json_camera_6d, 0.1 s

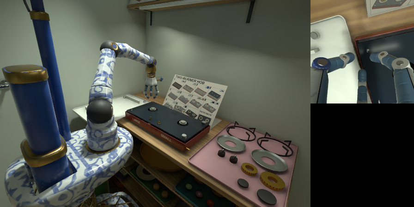R -31 -57 1182, -1 90 44, 4 44 -90, 35, tips 0 -25 146, 22 13 147, -22 13 147. Base. Camera 527, 4 -92 -38
{"arm": {"position": [-0.031, -0.057, 1.182], "rotation": [0.999, -0.008, 0.043, 0.042, 0.441, -0.896], "gripper": 0.035, "thumb": [0.000, -0.025, 0.146], "index": [0.022, 0.013, 0.147], "middle": [-0.022, 0.013, 0.147]}, "base": [0.000, 0.000, 0.000]}

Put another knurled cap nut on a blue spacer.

{"arm": {"position": [-0.046, -0.073, 1.227], "rotation": [0.985, -0.075, 0.155, 0.172, 0.459, -0.872], "gripper": 0.035, "thumb": [0.000, -0.025, 0.146], "index": [0.022, 0.013, 0.146], "middle": [-0.023, 0.013, 0.146]}, "base": [0.000, 0.000, 0.000]}
